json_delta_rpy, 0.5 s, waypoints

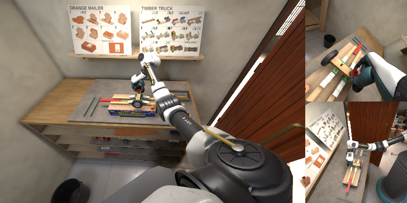R 615 -281 189, 0 0 -100, 45 89 0, 13, tips 16 26 124, 15 64 125, 6 44 74, -10 40 66, -21 39 59. Base. Head -33 46. Camera 62 -48 689, 58 -37 -72, -54 -84 0

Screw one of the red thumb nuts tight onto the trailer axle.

{"arm": {"position": {"x": -0.6, "y": -1.5, "z": -0.7}, "rotation": {"roll": -0.2, "pitch": 0.3, "yaw": -50.5}, "grip": 0.00, "thumb": {"thumb_x": 1.1, "thumb_y": 7.8, "thumb_z": -1.8}, "index": {"index_x": 0.6, "index_y": -5.0, "index_z": -1.8}, "middle": {"middle_x": 0.1, "middle_y": 0.1, "middle_z": -5.3}, "ring": {"ring_x": 0.0, "ring_y": 0.1, "ring_z": -5.4}, "little": {"little_x": 1.0, "little_y": 1.0, "little_z": -4.9}}, "base": {"forward": 0.0, "left": 0.2, "turn_left": 0.0}}
